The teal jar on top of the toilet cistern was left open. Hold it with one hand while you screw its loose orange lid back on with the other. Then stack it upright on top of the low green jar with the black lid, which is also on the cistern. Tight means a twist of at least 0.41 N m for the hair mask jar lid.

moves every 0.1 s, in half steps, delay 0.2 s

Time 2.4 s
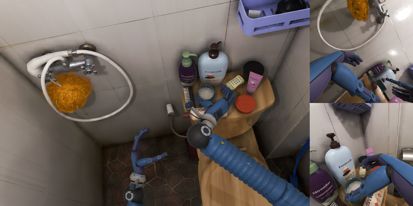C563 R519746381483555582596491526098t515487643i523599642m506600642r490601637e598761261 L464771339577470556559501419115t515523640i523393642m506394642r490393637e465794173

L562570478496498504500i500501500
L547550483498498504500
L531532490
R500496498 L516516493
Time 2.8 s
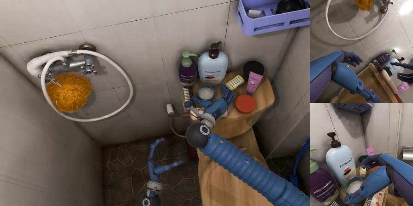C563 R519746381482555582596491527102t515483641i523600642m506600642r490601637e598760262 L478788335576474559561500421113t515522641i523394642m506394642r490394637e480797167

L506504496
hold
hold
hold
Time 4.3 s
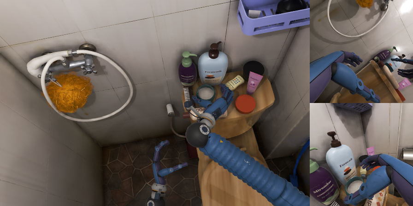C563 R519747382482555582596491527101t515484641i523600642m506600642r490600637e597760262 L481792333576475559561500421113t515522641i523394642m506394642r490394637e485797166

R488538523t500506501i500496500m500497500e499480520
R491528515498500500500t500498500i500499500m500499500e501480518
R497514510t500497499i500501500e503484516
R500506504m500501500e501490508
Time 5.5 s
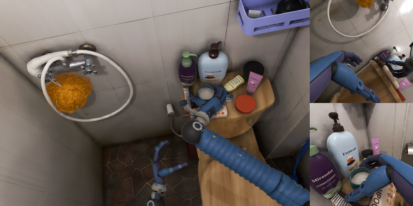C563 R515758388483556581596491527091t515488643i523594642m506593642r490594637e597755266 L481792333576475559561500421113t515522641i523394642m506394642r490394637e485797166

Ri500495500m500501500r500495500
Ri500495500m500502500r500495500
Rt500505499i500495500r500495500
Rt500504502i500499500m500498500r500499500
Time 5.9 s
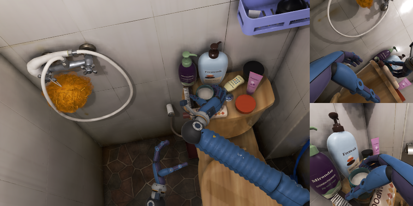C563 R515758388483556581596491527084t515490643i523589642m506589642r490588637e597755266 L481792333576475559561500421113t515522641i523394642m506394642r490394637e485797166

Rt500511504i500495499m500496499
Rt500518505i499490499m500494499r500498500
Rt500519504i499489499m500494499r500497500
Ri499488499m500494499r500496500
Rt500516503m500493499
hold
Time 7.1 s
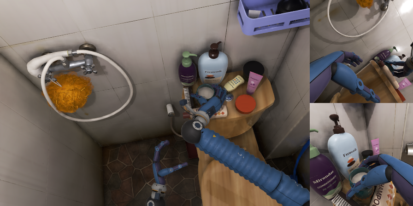C563 R515756388483556581596491527080t515494643i523588642m506590642r489588638e597755267 L481792334576475559561500421113t515522641i523394642m506394642r490394637e485797166

R480440441500494500500e508502501
R473458418502492500500e507518486
R468472406502490500500e506526476
R465486399500488500500t500515503e504530470
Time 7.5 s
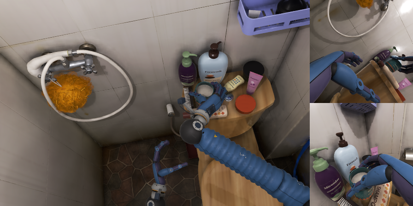C563 R513743382481556581595491529080t515494643i523588642m506590642r489588638e598753268 L481792333576475559561500421113t515522641i523394642m506394642r490394637e485798166

R462494401500486500500e502530470
R460516407500484500500e504534466
R457536417500482500500e506536464
R456556431500480500500e511534463
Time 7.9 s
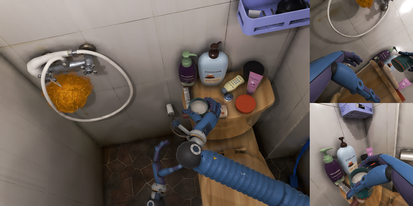C563 R505739361474555579592491537080t515494643i523588642m506589642r489588638e599760263 L481792333576475559561500421113t515522641i523394642m506394642r490394637e485797166

R458570445500478500500e512532465
R459580457500478500500e514530467
R460588465498478500500e514528469
R462586469500480502500e514522473
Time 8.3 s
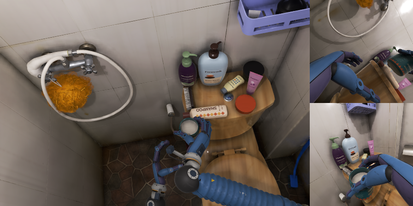C563 R494751346463555575586491550080t515494643i523588642m506589642r489588638e602767255 L481792333576475559561500421113t515522641i523394642m506394642r490394637e485797166

R462586471500480502500t500514502e512520477
R460578473500482500500e501516480
R458568473500486500500e489512481
R456548475500492500500e477506484
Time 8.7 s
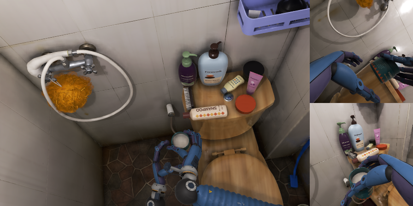C563 R485771339452555568578491562080t514494643i523588642m506589642r489588638e604772249 L481792333576475559561500421113t515522641i523394642m506394642r490394637e485797166

R459532479m500494500e467504488
R469522484e471502490
R479512489
R490502493
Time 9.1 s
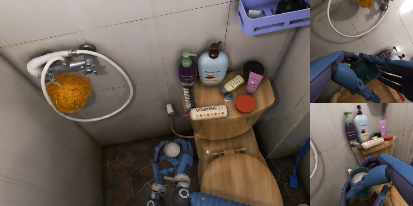C563 R475783334448555565573491567081t514492642i523588642m506590642r489589638e600774245 L481792333576475559561500421113t515522641i523394642m506394642r490394637e485797166

hold
hold
hold
L502496500t500498501i500502500m500502500r500502500
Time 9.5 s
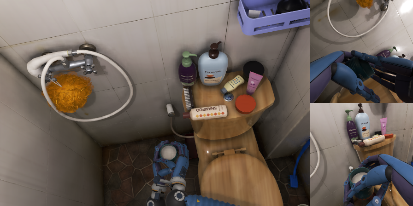C563 R472786333448555565573491567081t514492642i523588642m506590643r489589638e597774244 L481792333576475559561500421113t515522641i523394642m506394642r490394637e485797166

L502498500498500502500t500495501m500501500r500505500
L502498500t500485504i500509501m500504500r500504500
L502498500t500498500i500502500m500503500r500502500
Lt500498500m500501500r500502500
L502498500498498502500t499505498i500500499m500503500r500502500
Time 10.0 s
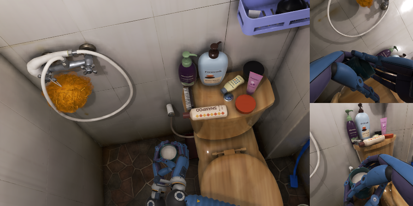C563 R472786333448555565573491567081t514492642i523588642m506590643r489589638e597774244 L481792334577476560561500421105t515517642i523398642m506396642r490398637e484797166

Rt502515504r501496499 Lt500499501m500502500
Lt500491499i500505500m500505500r500504500
Li500506500m500505500r500505500
Li500506500m500505500r500505500
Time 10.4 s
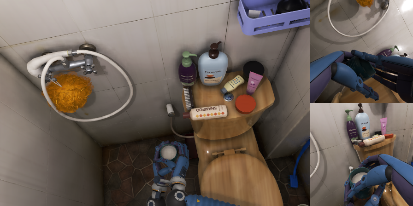C563 R472786333448555565573491567081t514493642i523588642m506590643r489589638e597774244 L481792334576477561562499422100t515515643i523401642m506400642r490400637e484797166

Li500506500m500505500r500505500
Li500506500m500505500r500505500
Lt500501500i500506500m500505500r500505500
Rt499514502r500496500 Lt500501500i500500501m500505500r500505500
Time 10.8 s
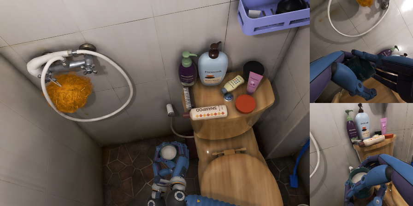C563 R472786333448555565573491567080t516494643i523588642m506589643r490588637e597774244 L481793334576477561562499422085t515506642i523407642m506406642r490406637e484797166

Lt500502499i500499500m500505500r500505500
Lm500505500r500505500
Lm500505500r500505500
Lt500501500m500505500r500501500
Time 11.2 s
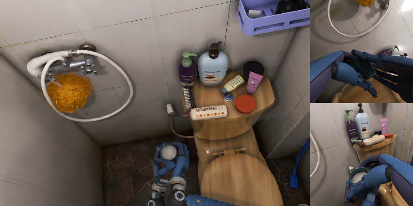C563 R472786333448555565573491567081t515492642i523587642m506589643r490588637e597774244 L481793334576477561562499422084t515509643i523409642m506412642r490412637e484797166

Lm500505500r500499500
Lt500499501i500501500m501500500r499500500
Lt500486503i500508500m500503499r500502500
Lt501473505i499515499m500507498r500503500
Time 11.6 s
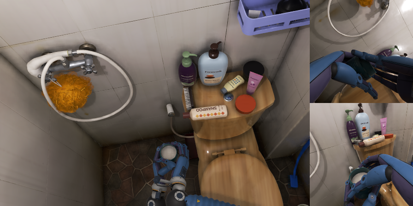C563 R472786333448556565573491567082t514492642i523587642m506589643r489588637e597774244 L481793334576477560562499422084t515512643i523409642m506417642r490414637e484797166

Lt501464504i499519498m500510498r500505500
Lt501471503i499519498m500510498r500506499
Lt501475501i499521498m500512498
Lm500512497r500507499
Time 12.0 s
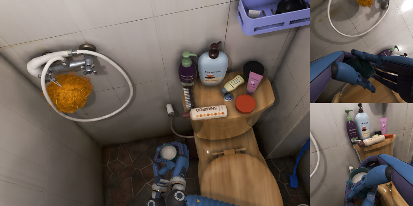C563 R472786333448555565573491567082t515492642i523587642m506589643r489588637e597774244 L481793334576477561562499422068t515498646i523412642m506417642r489415637e484797166

hold
R500496498500498500500
hold
Rt500511503i500491500m500496499r500497500
Rt500504501i500497500m500499500r500499500
Rt500499500i500501500m500501500r500501500
Rt500498502
Ri500501500m500501500r500501500
Rt500502501m500501500r500501500
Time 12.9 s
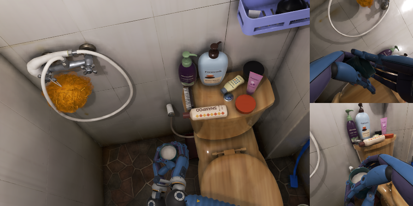C563 R471786333447556564573491568085t515490642i523589642m506591643r489589638e597774244 L481793334576477561562499422071t514501644i523412642m506418642r489415637e484797166

Rt500495498i500503500m500503500r500503500
Rt500492498i500508500m500507500r500508500
Rt500494498r500508500
Rt500496499
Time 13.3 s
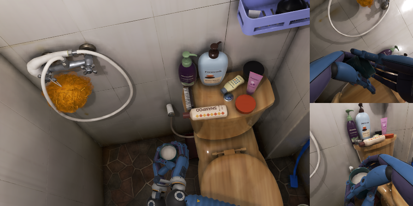C563 R471786333447556564573491568088t515489643i523591642m506593643r489591638e597774244 L481793334576477561562499422071t514501644i523412642m506418642r489415637e484797166

Rt500501499
Lt503473503i499520498m500511498r501506500
hold
hold
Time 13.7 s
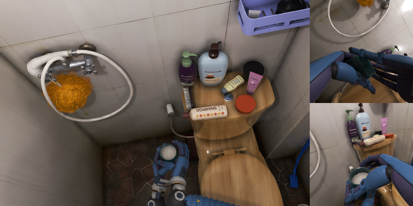C563 R471786333447556564573491568097t515486643i523597642m506598643r489598638e597774244 L481793334576477561562499422071t514501645i523412642m506418642r489415637e484797166

R502494498t500499500i500501500r500501500 Lt501475502i498521498m500512497
R502486498t500499500
R504474500t500499500m500501500
R512454505498504500500e497492512
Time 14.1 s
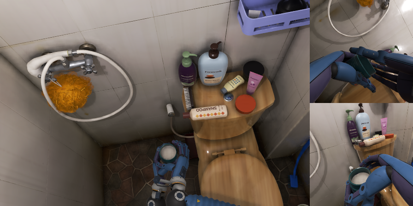C563 R471785333447556564573491568098t515485641i523598642m506598643r489599638e597774244 L481793334576477561562499422069t516499646i523411642m506418642r489415638e484797166

R523440510494508500500e499488518
R551436523488514497500e501488518
R576438539482522497500e503486520 Lt499476502r500507499
R589440548478528495500e500482524
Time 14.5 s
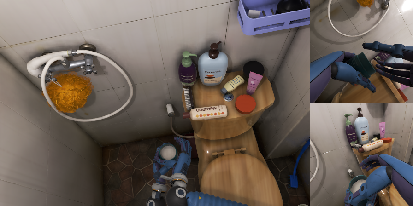C563 R475776335450558564576493565099t515484641i523598642m506599643r489599638e598773247 L481793334576477561562499422069t516499646i522411642m506418642r489416638e484797166

R593442548476530494500e496478528
R595440548474530494500e494474530
R597440551474530492500e492470536
R595442550476530492500e491466540
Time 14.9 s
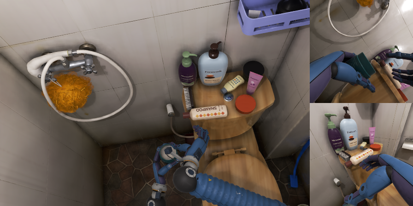C563 R495765345465570562587500549099t515484641i523598642m506599643r489599638e599769251 L481793334576477561562499422068t515498646i522412642m506418642r489416638e484797166

R595446550476530492500e493462542
R595448552474528492500e472474522
R593454554472524492500e419498479
R594472556469518490500e389504458
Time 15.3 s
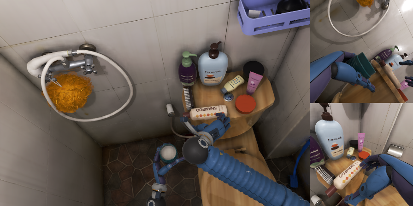C563 R516754356481582554596502529099t515484641i523598642m506599643r489599638e598763259 L481793334576477561562499422068t515498646i522412642m506418642r489416638e484797166

R600488559463514487500e393484475
R602506561459506487500e424464505
R598524563457498487500e454454525
R584528556461496487500e476454536
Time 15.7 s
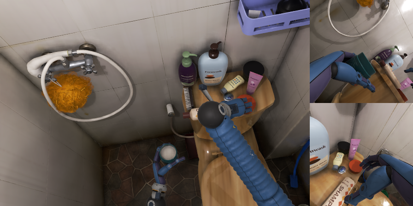C563 R538750367492594532598502518099t515484641i523598642m506599643r489599638e579761255 L481793334576477561562499422068t515498646i522412642m506418642r489416638e484797166

R567526543467494490500e489458537
R546518529476496492500e498468530
R529506518486498495500e501476522
R516502507e499488510
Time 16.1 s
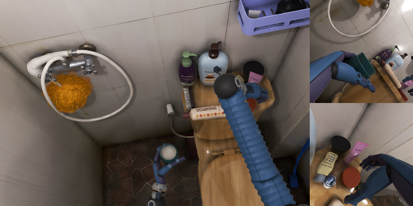C563 R555756377498600504598501521099t515484641i523598642m506599643r489599638e573752261 L481793334576477561562499422068t515498646i522412642m506418642r489416638e484798166

R508498503
Lt499478501i500521498r501507499
hold
R502498498
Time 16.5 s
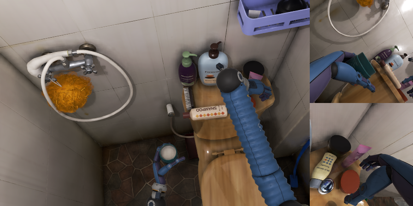C563 R557757378499600500598501521099t515484641i523598642m506599643r489599638e573749264 L481793334576477561562499422068t515498646i522412642m506418642r489416638e484797166

R502506498
R502518500500498498500t500501500m500499500e514504505
R502536502e532510508 Lt502475502i499520498m500511497r500506499
R504552502500500500500e544512509
